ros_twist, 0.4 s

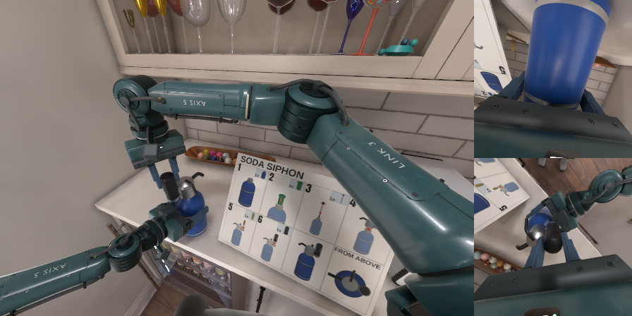R 456 82 252, 0 0 -100, -39 92 0, 32. L 490 38 106, 69 -70 -21, 71 70 0, 90. Base. Camera 115 -21 528, 81 -19 -56, -23 -97 0

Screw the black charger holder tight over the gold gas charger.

right_twist: {linear: {x: -0.002, y: 0.000, z: 0.000}, angular: {x: 0.00, y: 0.00, z: -1.78}}
right_gripper: {position: 0.022}
left_twist: {linear: {x: 0.000, y: 0.000, z: 0.000}, angular: {x: 0.00, y: 0.00, z: 0.00}}
left_gripper: {position: 0.075}
cmd_vel: {linear: {x: 0.000, y: 0.000}, angular: {z: 0.000}}
